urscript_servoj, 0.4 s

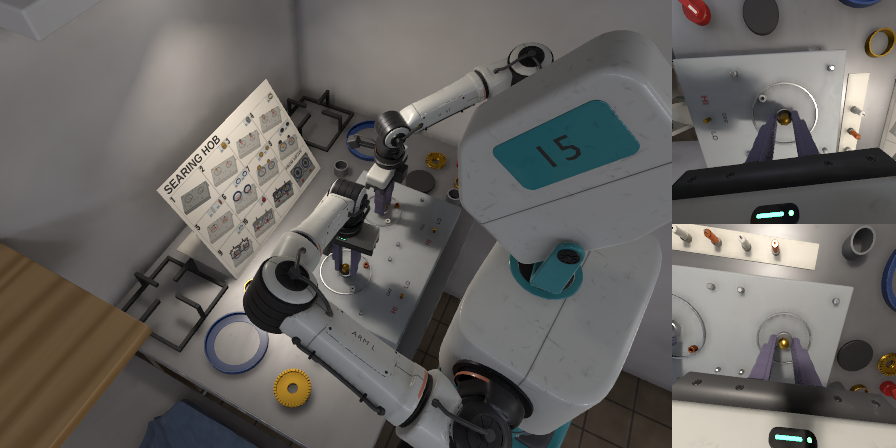R joints 109 43 -118 104 -80 72 50, 455 -211 80, 0 0 -100, 11 -99 0, 27. L joints 109 7 -116 93 -70 67 2, 423 -8 78, 0 0 -100, 97 24 0, 27. Torso joints 383. Base. Camera 103 452 1032, 35 -46 -81, -80 -60 -1
servoj([1.9016, 0.7482, -2.0609, 1.8227, -1.3963, 1.2637, 0.8749]) # right
rq_move(201) # right
servoj([1.9026, 0.1171, -2.0259, 1.6195, -1.2292, 1.1634, 0.0281]) # left
rq_move(201) # left
set_torso([0.383])
set_base([0.000, 0.000, 0.0000])

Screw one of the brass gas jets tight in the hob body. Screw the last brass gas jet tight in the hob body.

servoj([1.8677, 0.7593, -2.0167, 1.8195, -1.4187, 1.2896, -0.0259]) # right
servoj([1.9850, 0.0766, -2.1226, 1.6277, -1.1302, 1.0720, 0.8971]) # left
set_base([0.000, 0.000, -0.0001])
